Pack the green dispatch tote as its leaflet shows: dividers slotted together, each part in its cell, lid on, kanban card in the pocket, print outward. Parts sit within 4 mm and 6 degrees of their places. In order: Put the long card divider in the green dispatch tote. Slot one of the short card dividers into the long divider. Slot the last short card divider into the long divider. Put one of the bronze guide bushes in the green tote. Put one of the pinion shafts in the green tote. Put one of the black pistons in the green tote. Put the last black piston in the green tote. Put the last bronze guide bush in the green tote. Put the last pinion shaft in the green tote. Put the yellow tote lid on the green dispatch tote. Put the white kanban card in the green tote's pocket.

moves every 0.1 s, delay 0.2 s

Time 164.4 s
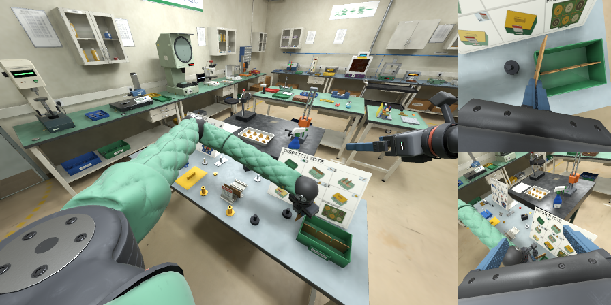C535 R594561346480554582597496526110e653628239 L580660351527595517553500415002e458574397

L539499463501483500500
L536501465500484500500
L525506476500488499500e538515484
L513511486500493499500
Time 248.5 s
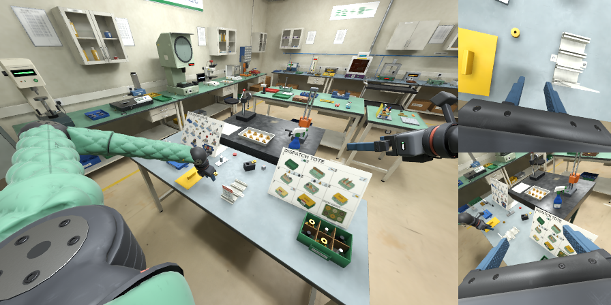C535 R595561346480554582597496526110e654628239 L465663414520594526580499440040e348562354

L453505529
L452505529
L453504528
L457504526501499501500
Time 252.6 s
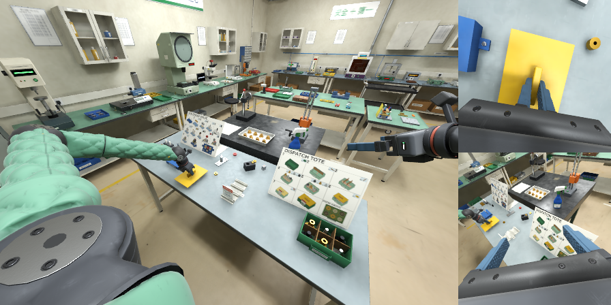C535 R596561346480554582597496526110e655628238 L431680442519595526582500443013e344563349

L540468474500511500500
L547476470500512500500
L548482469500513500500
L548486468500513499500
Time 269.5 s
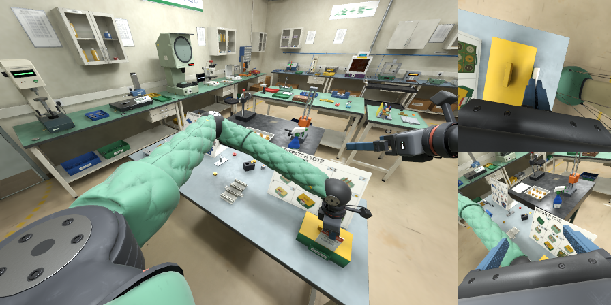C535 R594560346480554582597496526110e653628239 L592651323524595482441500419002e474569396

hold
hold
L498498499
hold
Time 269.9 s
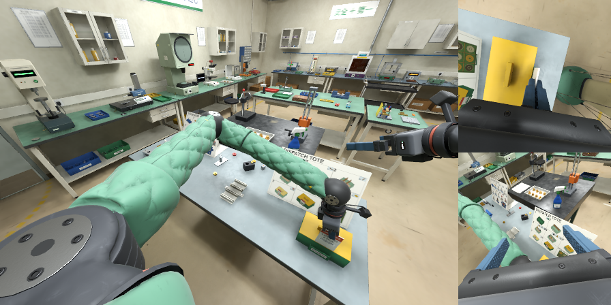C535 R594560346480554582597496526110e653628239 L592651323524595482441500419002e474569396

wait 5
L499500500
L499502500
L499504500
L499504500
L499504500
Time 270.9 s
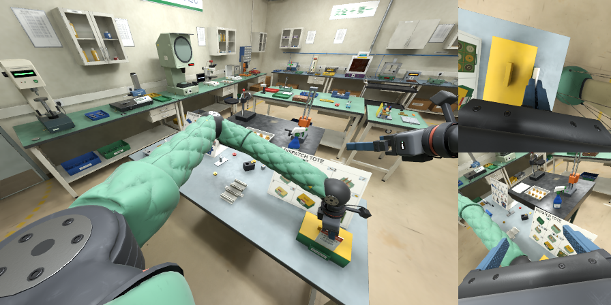C535 R594560346480554582597496526110e653628239 L592652323524595482441500419002e474570396

L499504499
L499505499
L498505500
L498504500e502503499
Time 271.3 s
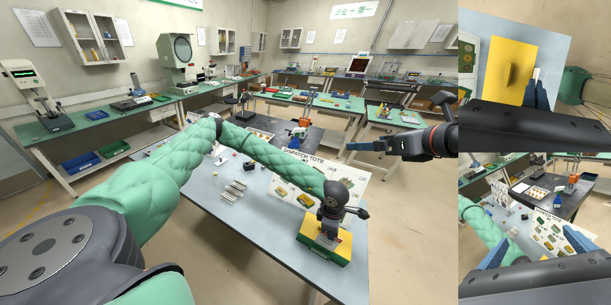C535 R594560346480554582597496526110e653628239 L592654323524595482441500419002e474571395

L499504500
L499504500
L499505500
L499504500
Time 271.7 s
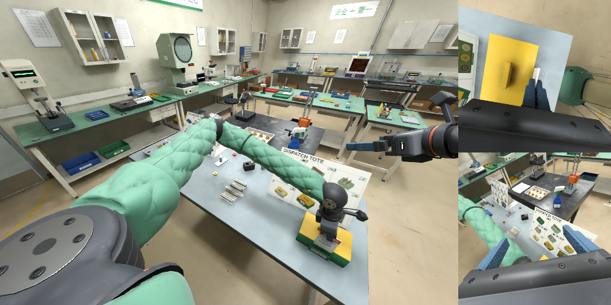C535 R594561346480554582597496526110e653628239 L593657323524595482441500419002e475572395

L499504499
L499503500
L499504500
L499504500
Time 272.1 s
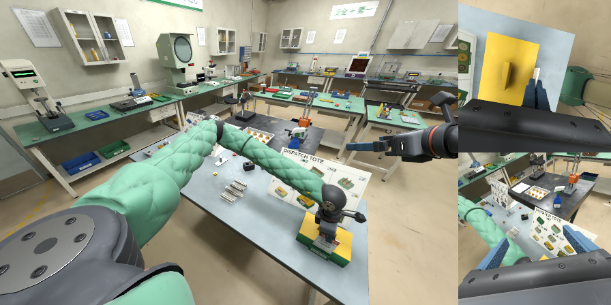C535 R594561346480554582597496526110e653628239 L592660323524595482441500419002e475574395

L499504499
L499504499
L498505499
L498504500
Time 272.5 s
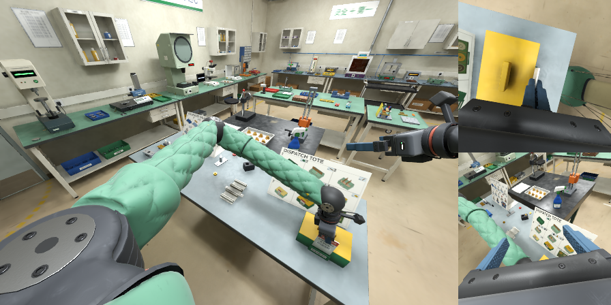C535 R594561346480554582597496526110e653628239 L593662323524595482441500419002e475575395

L499504500
L499504500
L499505499
L498504499
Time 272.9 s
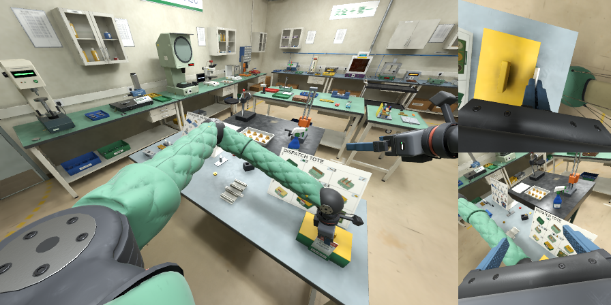C535 R594561346480554582597496526110e653628239 L593664323524595482441500419002e475577394

L498504499
L499504500
L499504500
L499504499
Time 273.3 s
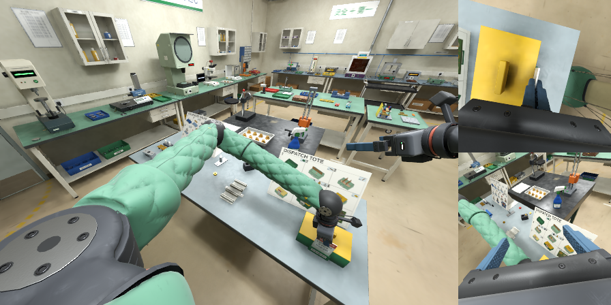C535 R594561346480554582597496526110e653628239 L593666323524595482441500419002e475578394

L498504499
L498504499
L499504500
L499504500e503502499
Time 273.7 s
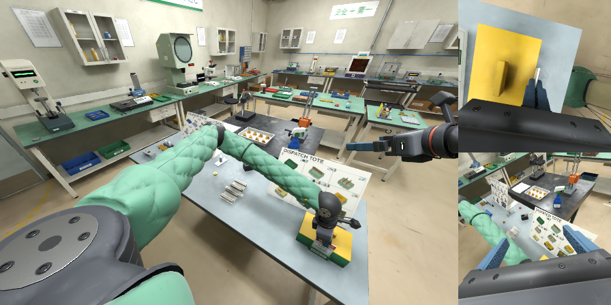C535 R594561346480554582597496526110e653628239 L593668323524595482441500419002e475579394

hold
L499499499
hold
hold
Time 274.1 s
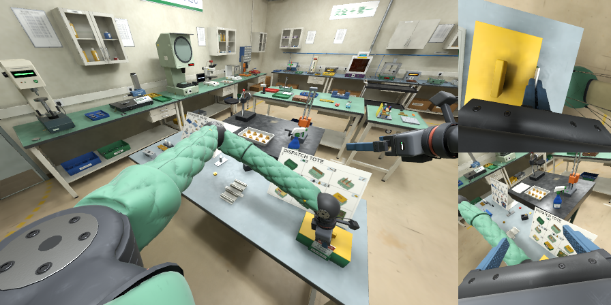C535 R594561346480554582597496526110e653628239 L593670323524595482441500419002e476579394

hold
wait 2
L499499500500500500515
hold
hold
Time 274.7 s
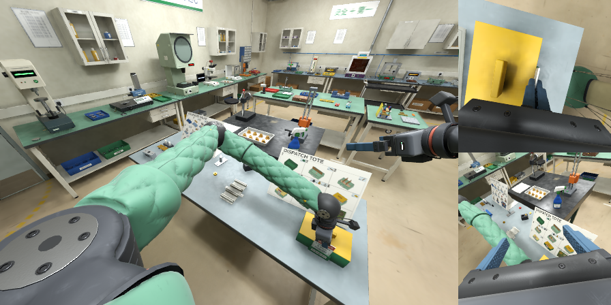C535 R594561346480554582597496526110e653628239 L593670323524595482441500419002e476579394

hold
L499497499
L499487499
L498475499500500500533
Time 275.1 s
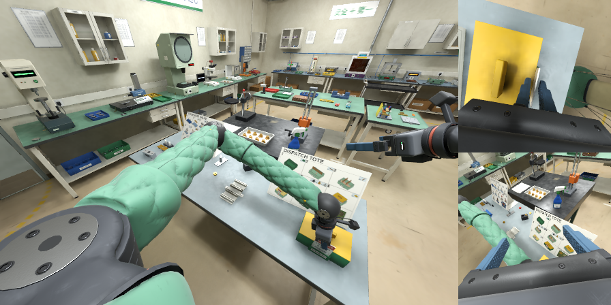C535 R594561346480554582597496526110e653628239 L593670323524595482441500419017e476579394

L498465499
L498461500
L499459500
L499458500
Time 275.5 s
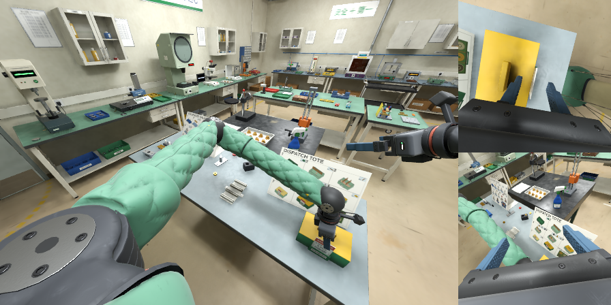C535 R594561346480554582597496526110e653628239 L592658323524595482441500419050e474573395

L499464499
L499473499
L499487499
hold
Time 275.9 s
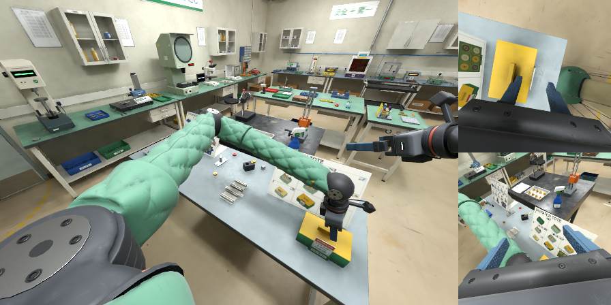C535 R594561346480554582597496526110e653628239 L593644323524595482442500419050e473567396

hold
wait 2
L498498499
hold
hold
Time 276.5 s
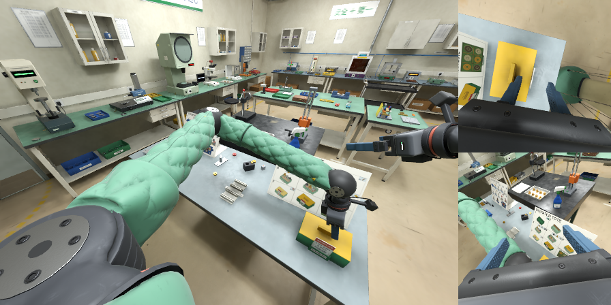C535 R594561346480554582597496526110e653628239 L593642323524595482441500419050e473565396

hold
hold
hold
hold
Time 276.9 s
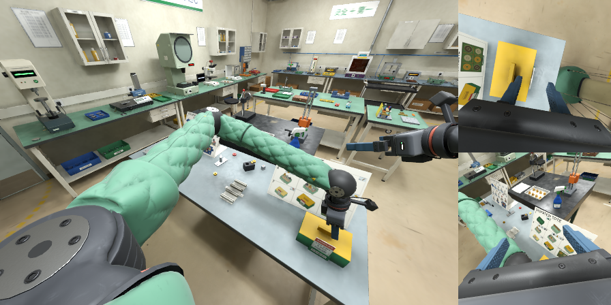C535 R594561346480554582597496526110e653628239 L593642323524595482441500419050e473565396

hold
hold
hold
hold
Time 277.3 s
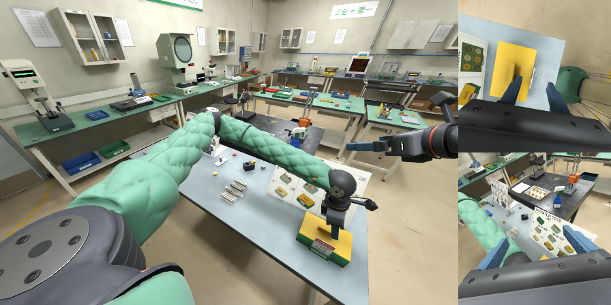C535 R594561346480554582597496526110e653628239 L593642323524595482441500419050e473565396

done
